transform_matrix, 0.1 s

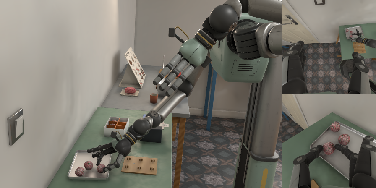R 585 135 35, 68 45 -57, 61 -78 10, 32, tips 0 -26 145, 23 94 136, 0 23 146, -23 98 133. L 379 437 495, 60 -5 -80, -22 -97 -11, 126, tips 0 76 145, 23 -74 147, 0 -74 147, -23 -74 147. Base. Camera 492 1367 754, -4 -95 -31, -100 3 5
right matrix: 0.403 0.612 0.680 0.585 0.423 -0.784 0.455 0.135 0.812 0.105 -0.575 0.035; gripper: 0.032; thumb: 0.000 -0.026 0.145; index: 0.023 0.094 0.136; middle: 0.000 0.023 0.146; ring: -0.023 0.098 0.133
left matrix: 0.770 -0.219 0.600 0.379 -0.238 -0.970 -0.048 0.437 0.592 -0.106 -0.799 0.495; gripper: 0.126; thumb: 0.000 0.076 0.145; index: 0.023 -0.074 0.147; middle: 0.000 -0.074 0.147; ring: -0.023 -0.074 0.147
base: 0.000 0.000 0.000

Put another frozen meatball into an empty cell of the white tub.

right matrix: 0.403 0.612 0.680 0.584 0.423 -0.784 0.455 0.133 0.811 0.105 -0.575 0.055; gripper: 0.017; thumb: 0.000 -0.020 0.144; index: 0.023 0.092 0.138; middle: 0.000 0.016 0.144; ring: -0.023 0.092 0.138
left matrix: 0.770 -0.218 0.600 0.379 -0.239 -0.970 -0.047 0.437 0.592 -0.107 -0.799 0.495
